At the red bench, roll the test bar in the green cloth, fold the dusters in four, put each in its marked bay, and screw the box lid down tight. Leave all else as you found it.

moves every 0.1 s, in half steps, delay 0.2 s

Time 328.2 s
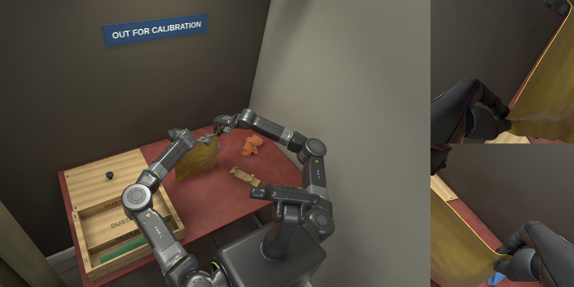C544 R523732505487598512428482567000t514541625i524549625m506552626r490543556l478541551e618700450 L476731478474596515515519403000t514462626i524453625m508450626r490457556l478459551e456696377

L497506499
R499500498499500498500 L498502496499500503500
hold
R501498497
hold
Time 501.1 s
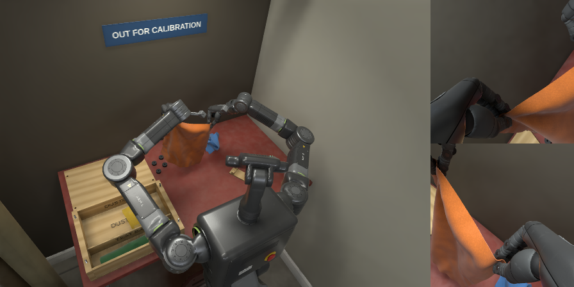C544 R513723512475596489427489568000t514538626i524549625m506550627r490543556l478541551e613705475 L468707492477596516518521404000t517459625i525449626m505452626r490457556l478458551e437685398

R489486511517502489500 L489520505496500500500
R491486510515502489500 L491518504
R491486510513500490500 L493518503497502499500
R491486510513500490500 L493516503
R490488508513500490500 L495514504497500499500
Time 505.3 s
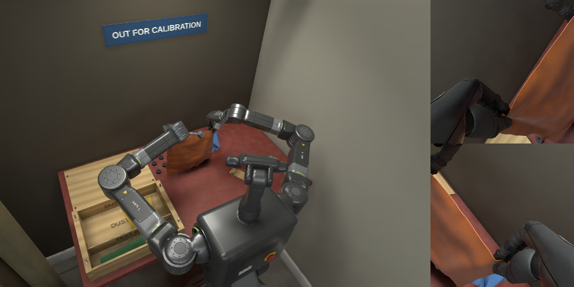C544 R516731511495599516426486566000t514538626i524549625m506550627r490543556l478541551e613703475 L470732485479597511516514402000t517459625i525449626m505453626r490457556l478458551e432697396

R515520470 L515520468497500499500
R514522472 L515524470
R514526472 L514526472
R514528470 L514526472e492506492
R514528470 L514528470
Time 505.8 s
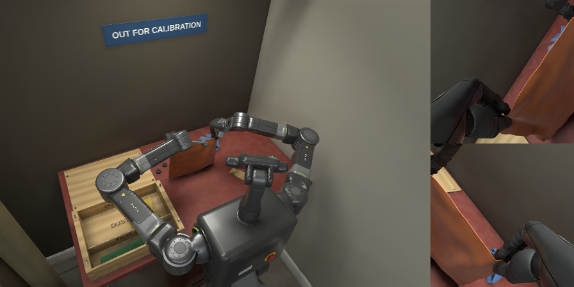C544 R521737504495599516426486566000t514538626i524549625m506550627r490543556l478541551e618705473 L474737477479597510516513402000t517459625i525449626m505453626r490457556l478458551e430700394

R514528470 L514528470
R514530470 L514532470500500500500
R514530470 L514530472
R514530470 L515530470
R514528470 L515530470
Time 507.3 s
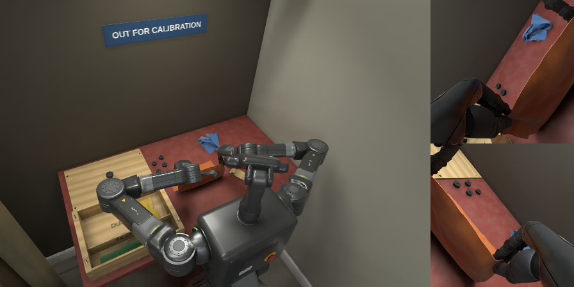C544 R532761483495599516426486566000t514538626i524549625m506550627r490543556l478541551e631715466 L486761457479597510516514402000t517459625i525449626m505453626r490457556l478458551e428712393

R510520476 L510522476
R509518479 L510520478
R509518481 L511518480
R507516482 L508514484
R503510488 L503510488
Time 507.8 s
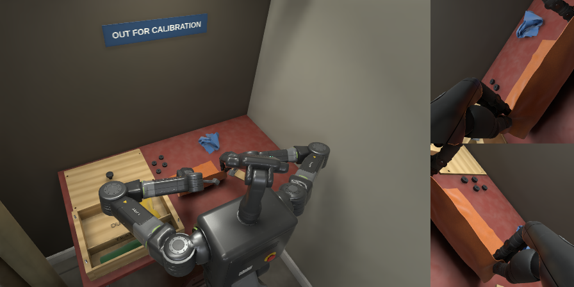C544 R535767478495599516426486566000t514538626i524549625m506550627r490543556l478541551e634717464 L489767451479597510516514402000t517459625i525449626m505453626r490457556l478458551e429716393

hold
R499498498
hold
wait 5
R494498507 L495498504
R491498515 L490498508
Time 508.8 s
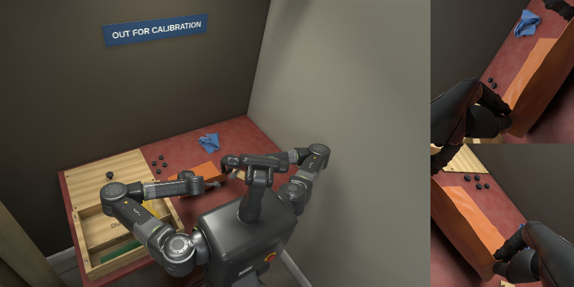C544 R536769476495599516426486566000t514538626i524549625m506550627r490543556l478541551e635718463 L490769450479597510516514402000t517459625i525449626m505453626r490457556l478458551e429718393

R486498519 L488500512
R484500520499500498500 L488500514
R484500520 L487500516499500498500
R485500521 L485500517e497490497
R483500522498500501500 L485500517
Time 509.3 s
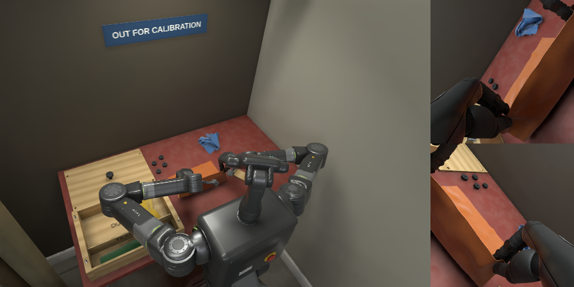C544 R534769481496599515426487566000t514538626i524549625m506550627r490543556l478541551e633719465 L488769453479597510516513402000t517459625i525449626m505453626r490457556l478458551e429718393

R485502526497500499500e487492510 L485500517498500501500
R483502527 L484502520497500499500
R482502525499500498500 L483502522
R482504525498500496500 L483504522497500499500
R482504525497500497500 L485506521495500498500
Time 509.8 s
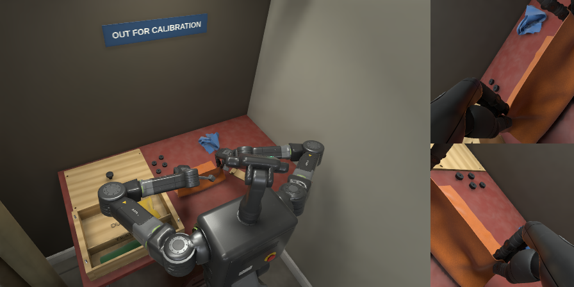C544 R530770487497599514426488566000t514538626i524549625m506550627r490543556l478541551e629718467 L484770458480598508517511402000t517459625i525449626m505453626r490457556l478458551e428716392

R484506524497500497500 L486508523495500498500
R484508524496500495500 L484510524495500498500
R484510524496500495500 L484510524495500498500
R484512524496500495500 L484512524495500498500
R485514521496500495500 L486514523495500498500
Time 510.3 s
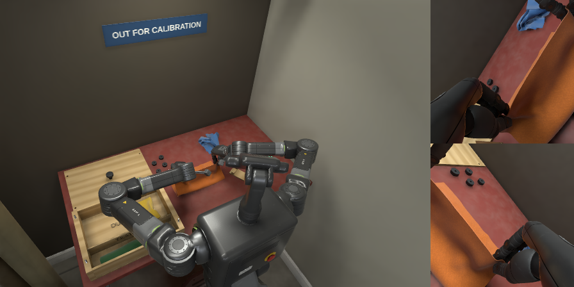C544 R526772495501599510426494567000t514538626i524549625m506550627r490543556l478541551e623718470 L480772465481598503517506402000t517459625i525449626m505453626r490457556l478458551e429717393

R485516521496500495500 L486516523494500496500
R487518521496500495500 L486518523494500496500
R486520519495500493500 L485520521492500497500e508500510
R486520519495500493500 L486520519492500497500
R486520519495500493500 L488520518495500498500
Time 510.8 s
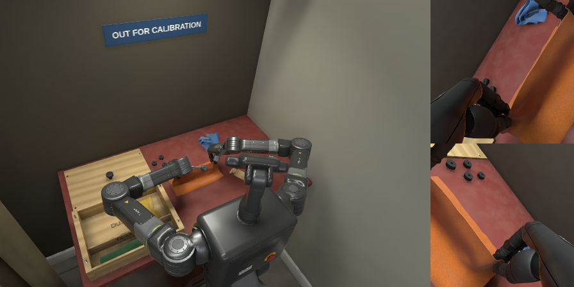C544 R522777501505600506425500567000t514538626i524549625m506550627r490543556l478541551e617720472 L477777472484599497517500401000t517459625i525449626m505453626r490457556l478458551e430719394

R490520517494500496500 L489520515495500498500
R491520515496500495500 L489520515494500496500
R492518512496500495500 L490518513494500496500
R491518510496500495500 L493518509495502498500
R492516508497500497500 L494516507496500500500
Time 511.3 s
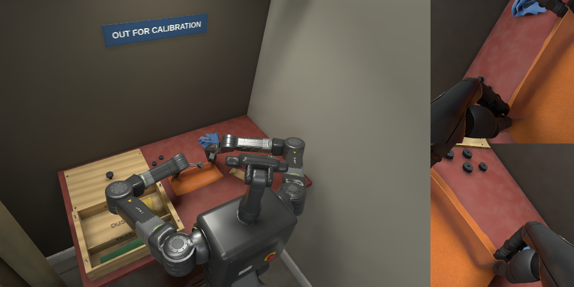C544 R519783506510599501426507566000t514538626i524549625m506550627r490543556l478541551e610721474 L474783476487599491517493402000t517459625i525449626m505453626r490457556l478458551e433720397

R494516507497500497500e480502504 L494516507496500500500
R494514507498500496500e486496504 L494514507497500499500
R493512505498500496500e482502503 L496514506497500497500
R494512502e486508502 L495512504
R497508503497500499500e492502501 L497508503497500499500
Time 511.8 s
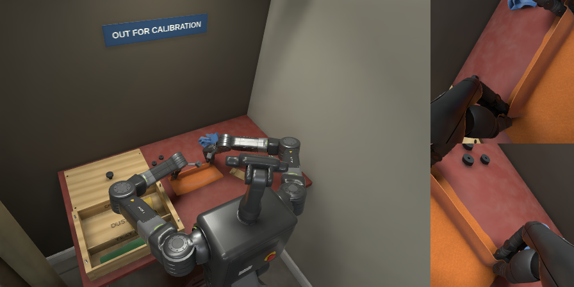C544 R518788508514599497426512566000t514538626i524549625m506550627r490543556l478541551e606722475 L472788479488598487516489402000t517459625i525449626m505453626r490457556l478458551e435722398

Re492504501 L498506501
hold
hold
hold
hold
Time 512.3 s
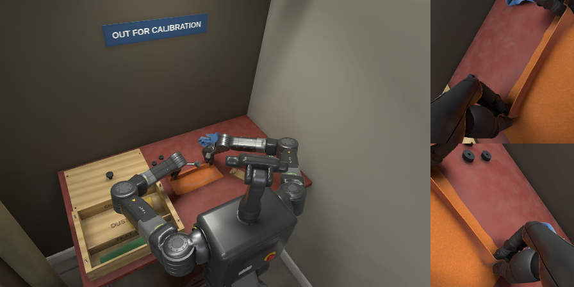C544 R517790509514599496426514566000t514538626i524549625m506550627r490543556l478541551e604723476 L472790480488598485516487402000t517459625i525449626m505453626r490457556l478458551e436723399

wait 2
R499498498t503520493i497494497m500490494 Lt500484494
Rt502513495i499499499m500496496r500499502l500499501 Lt499490496i498504498m501502497r500501502l500501501
Rt501501498i500509501m500507498r500499503l500499503 Lt499503498i500491501m501491499r500503504l501502505
Rt501492499i500513500m499514499r500498508l501498507 Lt498512499i500488499m501483500r500502506
Rt501490499i500516500m500515500r500498507 Lt498515500i500485500m500483500
Ri500509498 Li499492499r500500503l500500502
Rt500496500i500506499m500503500r500500502l500500502 Lt500505500i499497500m500497500r500500502l500500502
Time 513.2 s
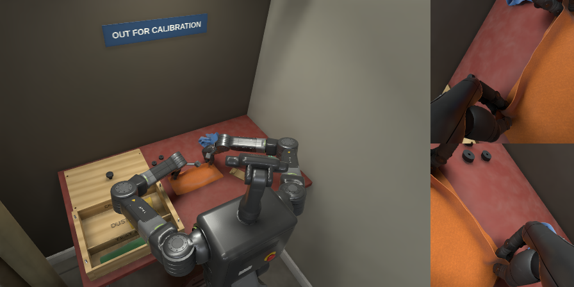C544 R517790509514599496426514566003t515537624i523555627m506556625r490542560l478540554e604723475 L472790480488598485516487402003t516461624i524442626m506444625r490459560l479460555e436723399

Rr500500502 Lt500501500r500500502
Rl500500501 Li500501500r500500502l500500502
R497496499 L497496499r500500502
R496496502 L496496502t500499500r500500502
R496496506 L496494506l501501501
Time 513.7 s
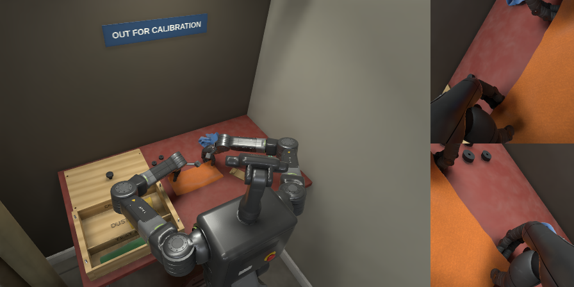C544 R517790509514599496426514566022t515528624i523565625m506565625r490540566l479539559e604723475 L472790480488598485516487402023t515472624i524434626m506434625r490459564l478460558e436723399

R495494509 L495494509
R492492512 L492492512
R490490513 L490492513
R489488515 L489488515
R487484516 L487484516
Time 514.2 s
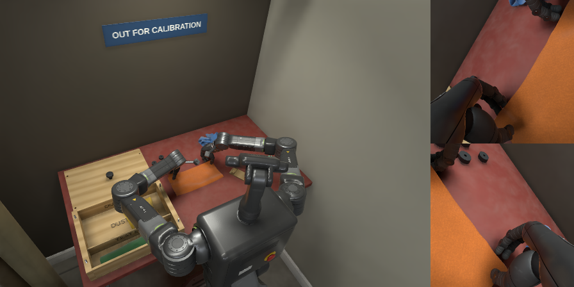C544 R516789512514599496426514566022t515528624i523565625m506565625r490540566l479539559e602723476 L470789482489598485516487402022t515472624i524434625m506434625r490459566l479461560e437723400

R488478518 L488478518
R488472518 L488474518
R488468518 L490468517
R488468514 L490468513
R494478507 L494478507
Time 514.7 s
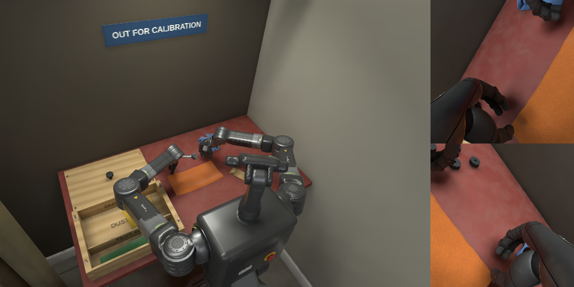C544 R513784517514599496426514566022t515528624i523565625m506565625r490540566l479539559e598722477 L467784488489598485516487402022t515472624i524434625m506434625r490459566l479461560e438721402

R498488501 L498490501
hold
hold
hold
R502488499 L500490496500506500500t500506500i500494500m500494500e497490499
R505476502501500502500 L502482495502512499500t500512500i500489500m500488500
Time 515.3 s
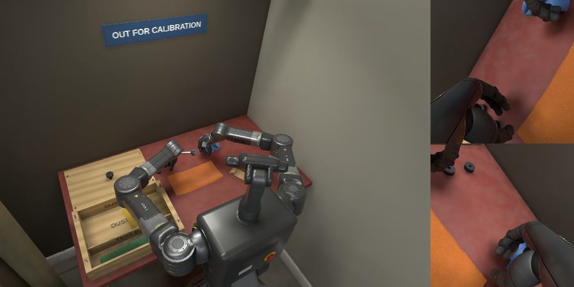C544 R512781518514599496426514566022t515528624i523565625m506565625r490540566l479539559e596720477 L467781489488598485516487402022t515472624i524434625m506434625r490459566l479461560e439719403

R508466503502500504500 L502474495504514498500t500516500i500484500m500484500
R508464503500500506500 L507474495503516497500t500513500i500488500m500488500
R506462504500500506500e513482501 L505470496503518497500
R507460506502500506500 L505470496503520497500
R509458505502500506500 L507468495503520497500
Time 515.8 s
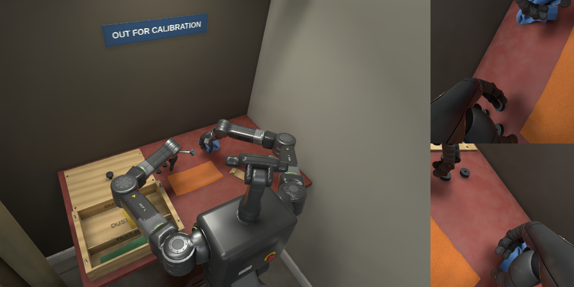C544 R513775520511599496426511566022t515528624i523565625m506565625r490540566l479539559e599718477 L468776489488599488505488401055t515488624i524418626m506418625r490459566l479461560e437717401

R509454505500500506500 L508468494505522496500
R510454504501500508500 L510468494505524496500
R512454503501500508500 L512472493505524496500
R513452505503502507500 L515472494503524497500
R515452505502502506500 L518476492502528495500
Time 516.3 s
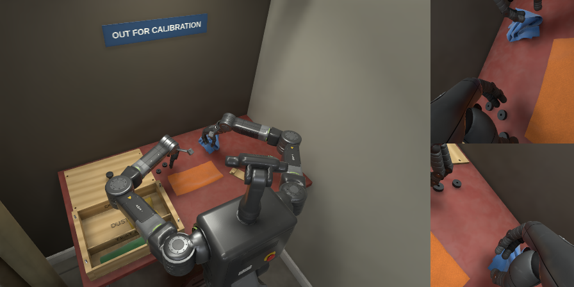C544 R515764522505600498425505566022t515528624i523565625m506565625r490540566l479539559e604714477 L470769488489599493485492401058t515490624i524417626m506417625r490459566l479461560e434715399

R514454503502502506500 L523480493502530495500e497494497
R517458504504502505500 L525484492502530495500
R517458504506502504500 L527488493500530496500
R517458504506502504500 L531492491500530494500
R519460503504502505500 L533496491500530494500
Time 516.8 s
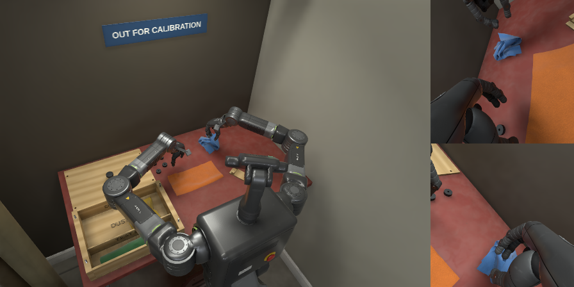C544 R519753524500600501426499567022t515528624i523565625m506565625r490540566l479539559e609711476 L475764487492600498460495408058t515490624i524417626m506417625r490459566l479461560e432714397

R518462501504502505500e519484494 L534498492502528495500
R520462500504504505500 L534500492502528495500
R518466501504504505500 L534500492502528495500
R520470500503502503500 L533504491500528496500
R517468499503502503500 L534504492500526496500
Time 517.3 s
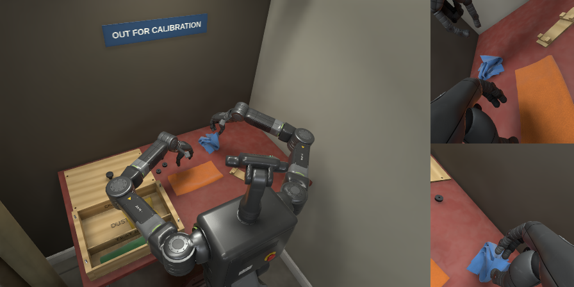C544 R524743525496600505428494569022t515528624i523565625m506565625r490540566l479539559e614707474 L484763486496600500438497422058t515490624i524417626m506417625r490459566l479461560e434716399

R517470499504502505500 L532506493500524496500
R515474500 L531506491500522496500
R514476498503502503500 L529504492500520496500
R513476499503502503500 L526504494501520497500
R513478499503502503500 L524504494501518497500
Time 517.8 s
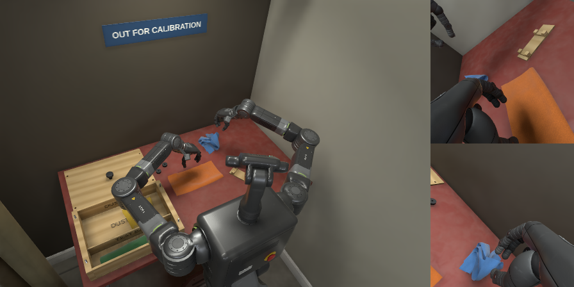C544 R529737526493599508429489570022t515528624i523565625m506565625r490540566l479539559e619706472 L493765485500600500422500438058t515490624i524417626m506417625r490459566l479461560e438721402

R511482500 L521504493501514497500
R506488498 L513502495501508497500
R501494497
hold
hold
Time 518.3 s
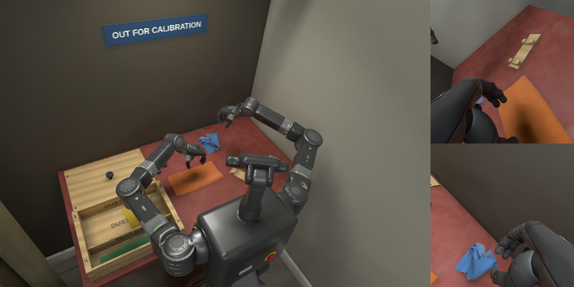C544 R531733526491599510430487571022t515528624i523565625m506565625r490540566l479539559e622705471 L498767484502600501415502448058t515490624i524417626m506417625r490459566l479461560e441723404

L501508497
L501518497
L501528497
L501532497
L501536497e505512502
L501538497
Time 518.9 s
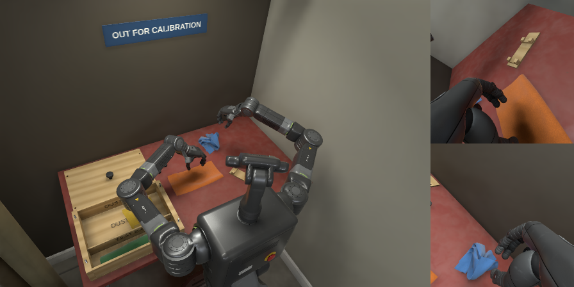C544 R531733526491599510430487571022t515528624i523565625m506565625r490540566l479539559e622705471 L499770484502600501415503448058t515490624i524417626m506417625r490459566l479461560e442725404

L502536499
L504538498
L504536498
L501534497
L500530496
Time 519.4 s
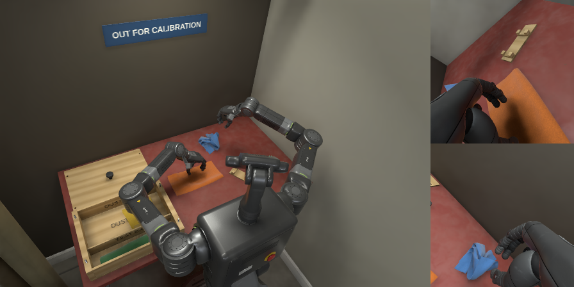C544 R531733526491599510430487571022t515528624i523565625m506565625r490540566l479539559e622705471 L499780484502600501415502448058t515490624i524417626m506417625r490459566l479461560e443730404

L500526496
L499520498
L499518498
L499514498
L499510498
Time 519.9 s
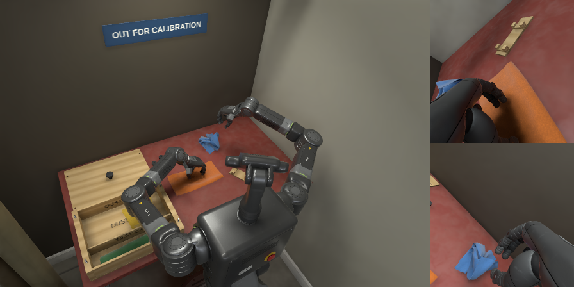C544 R531733526491599510430487571022t515528624i523565625m506565625r490540566l479539559e622705471 L500788484502600501415503448058t515490624i524417626m506417625r490459566l479461560e445734403

L498506496
L498502496
hold
hold
L499498498
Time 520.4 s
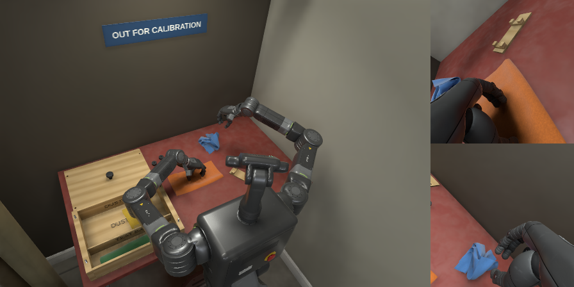C544 R531733526491599510430487571022t515528624i523565625m506565625r490540566l479539559e622705471 L500791484502600501415502448058t515490624i524417626m506417625r490459566l479461560e446736403

L499500498
L499504498
L499504498
L501506497
hold
L498506496
hold
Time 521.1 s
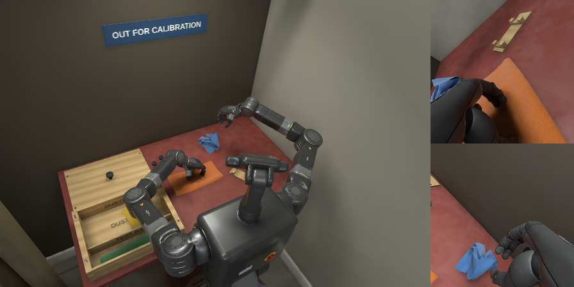C544 R531733526491599510430487571022t515528624i523565625m506565625r490540566l479539559e622705471 L500792484502600501415502448058t515490624i524417626m506417625r490459566l479461560e446736403

Lt500498501
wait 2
Lt499498500
L500506496500502500500
L500504496499502503500
hold
Lt499499500
